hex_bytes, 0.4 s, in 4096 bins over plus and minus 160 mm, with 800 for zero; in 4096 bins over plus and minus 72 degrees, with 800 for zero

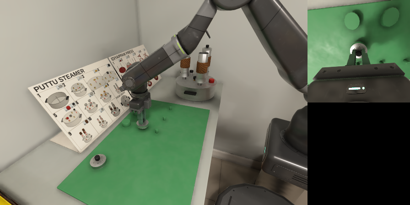R -70 417 559, 0 100 0, 40 0 92, 16. Base. Camera 468, -2 50 86, 100 4 0

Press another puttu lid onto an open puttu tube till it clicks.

7CD91C3E2800800800FF3800800800
